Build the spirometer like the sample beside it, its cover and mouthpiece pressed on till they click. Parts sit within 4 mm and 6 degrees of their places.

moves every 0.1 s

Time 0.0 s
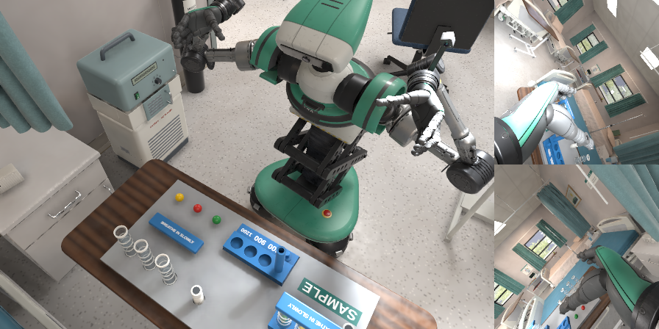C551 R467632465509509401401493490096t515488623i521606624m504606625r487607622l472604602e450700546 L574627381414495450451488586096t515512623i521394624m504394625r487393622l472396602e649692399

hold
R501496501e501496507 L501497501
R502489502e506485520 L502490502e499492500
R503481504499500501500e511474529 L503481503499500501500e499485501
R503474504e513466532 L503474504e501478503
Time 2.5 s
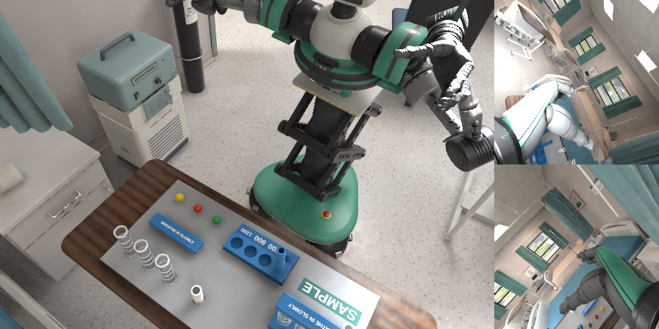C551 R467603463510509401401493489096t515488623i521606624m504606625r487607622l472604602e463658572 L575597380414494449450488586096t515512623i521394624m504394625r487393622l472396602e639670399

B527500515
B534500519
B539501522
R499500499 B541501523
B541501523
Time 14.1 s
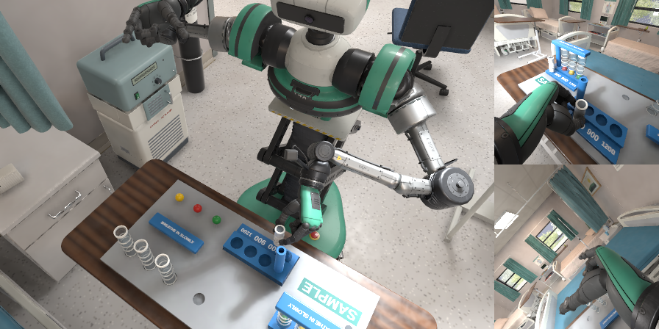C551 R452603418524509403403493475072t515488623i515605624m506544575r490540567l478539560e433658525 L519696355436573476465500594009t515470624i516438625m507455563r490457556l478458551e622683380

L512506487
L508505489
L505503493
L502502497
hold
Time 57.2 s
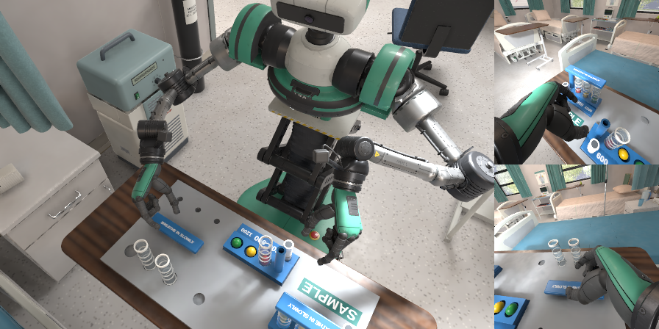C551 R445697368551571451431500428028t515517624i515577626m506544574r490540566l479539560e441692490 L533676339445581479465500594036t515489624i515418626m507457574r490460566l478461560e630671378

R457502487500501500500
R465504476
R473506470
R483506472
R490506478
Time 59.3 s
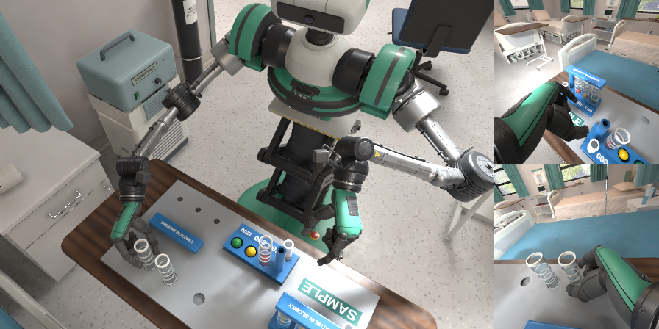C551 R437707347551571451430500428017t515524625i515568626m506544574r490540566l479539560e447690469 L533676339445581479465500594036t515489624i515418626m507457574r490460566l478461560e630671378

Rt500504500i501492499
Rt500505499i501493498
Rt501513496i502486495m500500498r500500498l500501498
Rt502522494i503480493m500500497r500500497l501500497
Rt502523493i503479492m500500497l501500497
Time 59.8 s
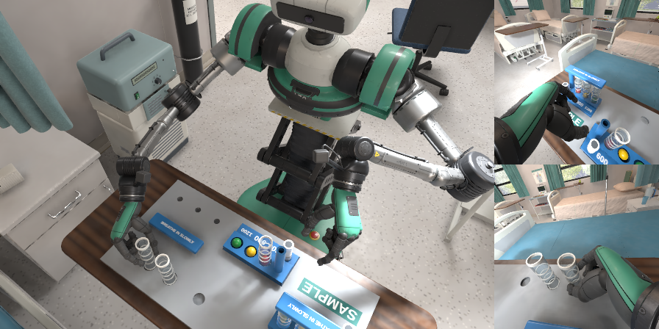C551 R437707347551571451430500428015t515524624i515564625m506544572r490540564l479539558e447690469 L533676339445581479465500594036t515489624i515418626m507457574r490460566l478461560e630671378

Rm500500497r500500497l501501497
R500497500m500500497r500500497l501500498
R501494501m500500497r500500497l500500498
R502488502m500500497r500500497l500500498
R505483505
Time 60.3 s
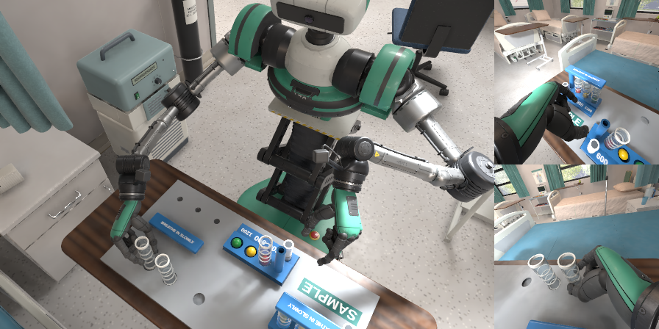C551 R437705347551571451430500428014t515525624i515564625m506544568r491540560l479540554e447690469 L533676339445581479465500594036t515489624i515418626m507457574r490460566l478461560e630671378

R511478510m500500497r500501497l500501498
R518478517e492499515
R527482523m500500497l500501498e492502521
R535487527500499500500r499501499
R541492525
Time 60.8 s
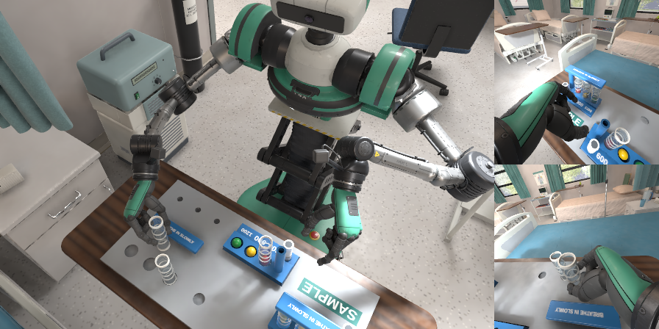C551 R448695356550571450430500429014t515525624i515564625m506544564r490541557l479541552e443691477 L533676339445581480465500594036t515489624i515418626m507457574r490460566l478461560e630670378

R545495518m500501499r499501499l500501499
R550498507
R553499498
R554499491r500502499
R554500488501499500500
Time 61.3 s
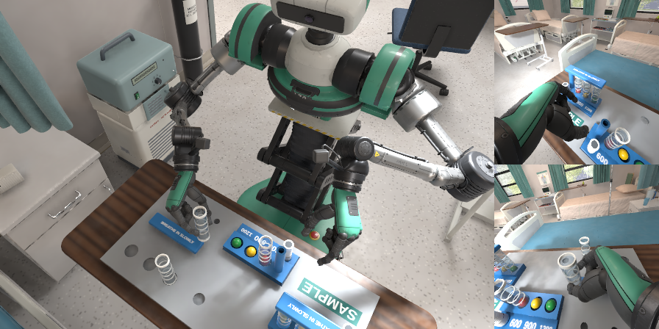C551 R473694359551570450430500429014t515525624i515564625m506545563r490542556l478542551e448696476 L533676339445581479465500594036t515489624i515418626m507457574r490460566l478461560e630671378

R552500488e517504474
R549500489e517503476
R541502490e517504480
R533504491e516504484
R521506494e511503490
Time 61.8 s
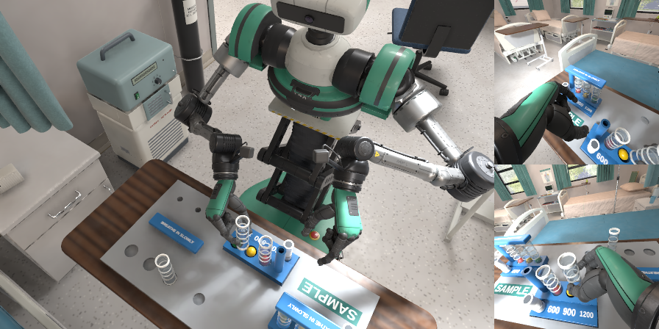C551 R496695353551571451430500428014t515525624i515564625m506545563r490543556l478542551e457698465 L533676339445581479465500594036t515489624i515418626m507457574r490460566l478461560e630671378

R512505496
R505504498
hold
hold
hold
R499500500
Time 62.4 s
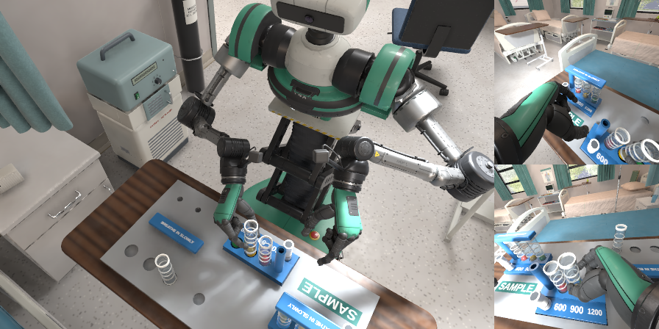C551 R499696352551571451431500428014t515525624i515564625m506545563r490543556l478542551e458699463 L533676339445581479465500594036t515489624i515418626m507457574r490460566l478461560e630671378

R499502500501500499500
R500503500
R500504500501500499500
R500505500501500499500
R500505500
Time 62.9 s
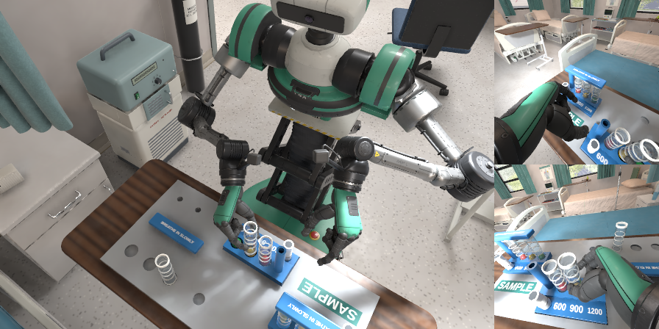C551 R499698352552571452431502428014t515525624i515564625m506545563r490543556l478542551e459699463 L533676339445581479465500594036t515489624i515418626m507457574r490460566l478461560e630671378

R500505500
R500505500
R500506500
R500505500
R500505500
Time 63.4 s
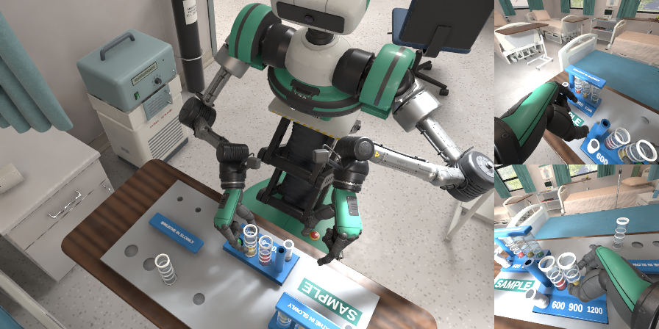C551 R499701352552571452431502428014t515525624i515564625m506545563r490543556l478542551e459700464 L533676339445581479465500594036t515489624i515418626m507457574r490460566l478461560e630671378

R500504500
R500504500
R500504501
hold
hold
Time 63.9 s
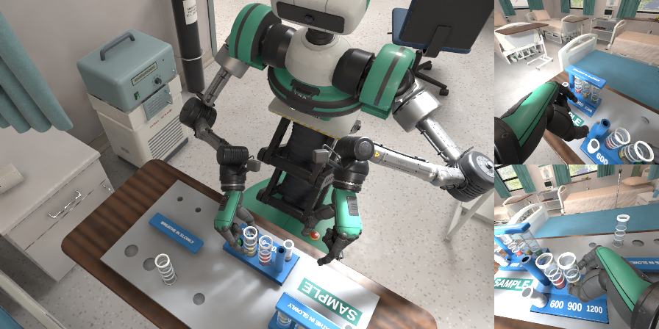C551 R499703352552571452431502428014t515525624i515564625m506545563r490543556l478542551e459701465 L533676339445581479465500594036t515489624i515418626m507457574r490460566l478461560e630671378

R500500500
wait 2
Rt501511497i501489497
R500501500t500499500i500499500
Ri500501500
Rt500499500i500502500
R498500502t500499500i500502500
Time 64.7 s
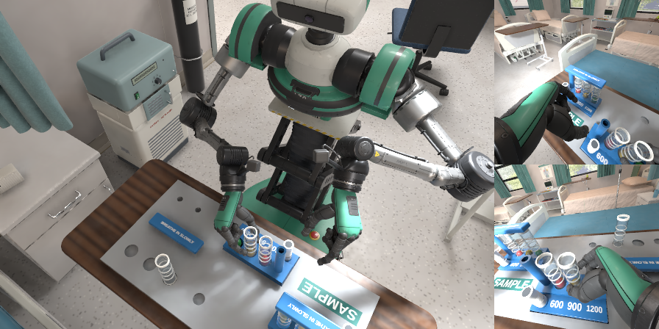C551 R499704352552571452431502428018t515523624i515567626m506545563r490543556l478542551e459701465 L533676339445581479465500594036t515489624i515418626m507457574r490460566l478461560e630671378

R495497505t500498500i500502500
R490493508t500492500i500510500m500498503r500498504l500498503
R485491511t500494500i500509500m500500506r500499504
R476491510t500497500m500500506r500498507l501498506
R467491507m500500506r500500504l500500504e483491513
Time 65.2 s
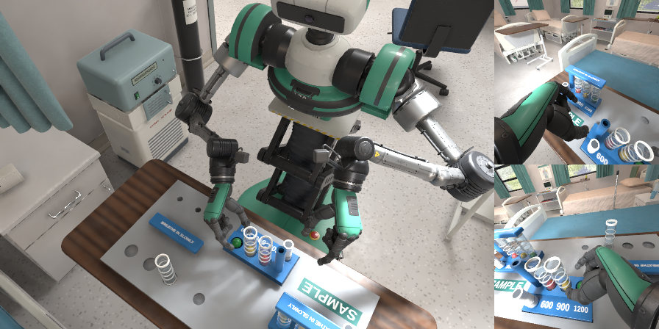C551 R491700356552571452431502428029t515517624i515576626m506544569r490541561l478540555e456700469 L533676339445581479465500594036t515489624i515418626m507457574r490460566l478461560e630671378

R457493501m500499505r500500504l501500503e481488512
R450494497499501501500m500499504r500500502l500500502
R447496494m500500503r500500502
R445495492l500500502
R445496491r500499501
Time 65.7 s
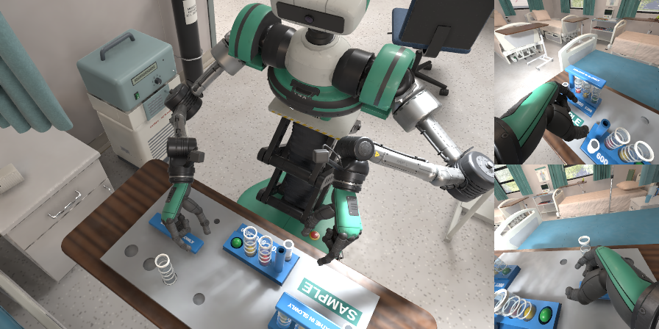C551 R465698354551571452430502428028t515517624i515576626m506544574r490541565l478540559e448694474 L533676339445581479465500594036t515489624i515418626m507457574r490460566l478461560e630671378

R447497490499500501500r500499501
R452501487l501499501
R459504484r500500501
R472506484
R483507486
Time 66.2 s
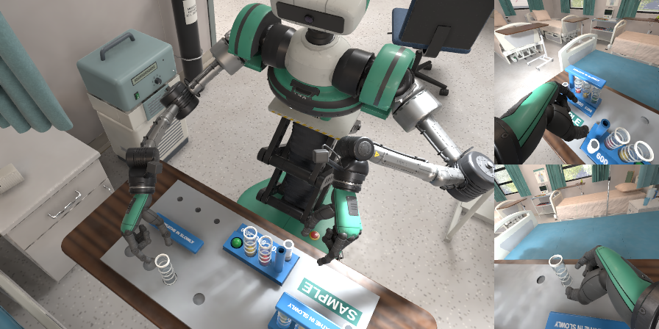C551 R444700346551571452431501428028t515517624i515576626m506544574r490540566l479539560e446689470 L533676339445581479465500594036t515489624i515418626m507457574r490460566l478461560e630671378

R493505491
hold
R501500499
hold
R500500500
hold
R500500500
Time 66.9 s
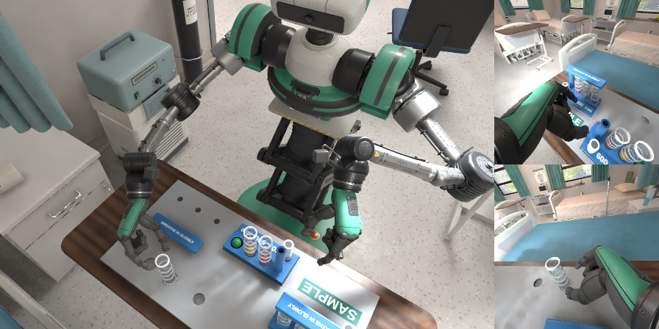C551 R443701345551571451430501428028t515517624i515576626m506544574r490540566l479539560e447688467 L533676339445581479465500594036t515489624i515418626m507457574r490460566l478461560e630671378

R502502498
R505504495499500500500
R509507492
R511509489
R512509488
